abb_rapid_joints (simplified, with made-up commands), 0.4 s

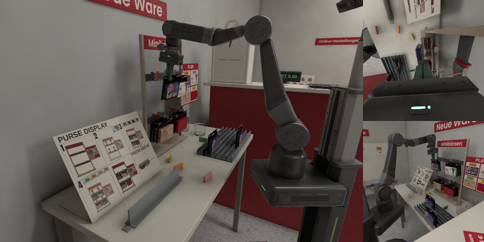R joints 19 30 49 -2 92 -79, 579 -254 430, 14 -9 -99, 86 -49 17, 1. Torso joints 523. Base. Camera 534 813 524, -2 -96 -29, -100 2 1
MoveAbsJ [18.7,30.1,48.6,-2.3,91.8,-79.1], v10, fine, tool0;
g_MoveTo 1.0;
Set_torso [523.1];
Set_base [0.0,0.0,0.0];

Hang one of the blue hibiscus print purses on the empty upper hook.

MoveAbsJ [19.1,30.8,47.6,-2.0,91.7,-79.5], v20, fine, tool0;
g_MoveTo 0.0;
